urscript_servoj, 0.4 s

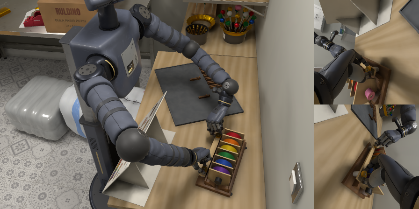R joints 95 45 -146 107 129 8 -87, 478 -176 75, 44 -1 -90, 3 100 1, 12, tips 13 26 124, 16 62 125, 7 45 63, -10 42 56, -22 42 51. L joints 44 27 -61 81 91 -67 -107, 499 26 74, 31 -30 -90, 69 73 -1, 8, tips 16 -31 124, 15 -64 125, 7 -45 63, -10 -42 56, -22 -42 51. Torso joints 844. Base. Camera 569 -931 1170, -25 67 -69, 95 31 -4
servoj([1.6573, 0.7866, -2.5462, 1.8705, 2.2599, 0.1472, -1.5224]) # right
rq_move(222) # right
set_thumb([0.013, 0.026, 0.124]) # right
set_index([0.016, 0.062, 0.125]) # right
set_middle([0.007, 0.045, 0.063]) # right
set_ring([-0.010, 0.042, 0.056]) # right
set_little([-0.022, 0.042, 0.051]) # right
servoj([0.7733, 0.4631, -1.0697, 1.4064, 1.5832, -1.1645, -1.8690]) # left
rq_move(233) # left
set_thumb([0.016, -0.031, 0.124]) # left
set_index([0.015, -0.064, 0.125]) # left
set_middle([0.007, -0.045, 0.063]) # left
set_ring([-0.010, -0.042, 0.056]) # left
set_little([-0.022, -0.042, 0.051]) # left
set_torso([0.844])
set_base([0.000, 0.000, 0.0000])

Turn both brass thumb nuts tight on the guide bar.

servoj([1.3718, 0.9405, -2.0787, 1.7415, 2.2049, -0.3496, -1.8617]) # right
rq_move(201) # right
set_thumb([0.014, 0.021, 0.124]) # right
set_index([0.015, 0.069, 0.125]) # right
set_middle([0.007, 0.044, 0.068]) # right
set_ring([-0.010, 0.039, 0.059]) # right
set_little([-0.022, 0.040, 0.055]) # right
servoj([0.6946, 0.5280, -1.0697, 1.5907, 1.3323, -0.9309, -1.4163]) # left
rq_move(215) # left
set_thumb([0.015, -0.026, 0.124]) # left
set_index([0.015, -0.068, 0.125]) # left
set_middle([0.007, -0.044, 0.063]) # left
set_ring([-0.010, -0.043, 0.056]) # left
set_little([-0.021, -0.041, 0.052]) # left
set_base([0.000, 0.000, -0.0001])
